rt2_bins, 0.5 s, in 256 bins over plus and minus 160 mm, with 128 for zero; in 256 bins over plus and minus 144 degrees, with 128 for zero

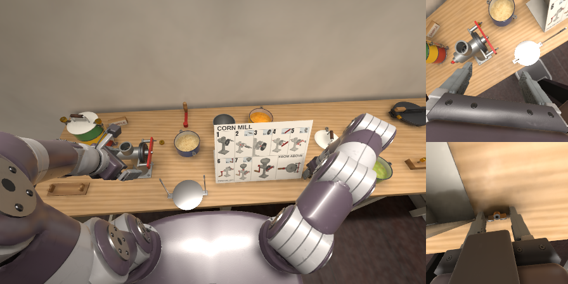R 367 -502 16, 0 1 -100, 3 -100 -1, 49. L 302 256 342, 42 -12 -90, -65 -73 -21, 94. Base. Head -3 56. Camera 13 -5 864, 56 -3 -83, -5 -100 0

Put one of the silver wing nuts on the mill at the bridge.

0 128 128 135 128 128 128 187 128 128 128 128 128 128 0 128 128 128 128 128
